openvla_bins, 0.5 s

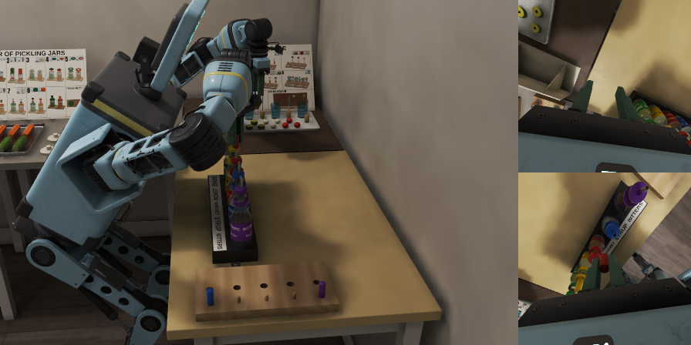R -63 -90 1439, -2 89 45, -62 35 -71, 15. L -4 -286 1865, -1 89 45, 33 43 -84, 42. Base. Camera 861, 1 -89 -46

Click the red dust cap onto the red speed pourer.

125 119 159 127 128 128 0 128 128 128 128 128 128 97 128 128 128
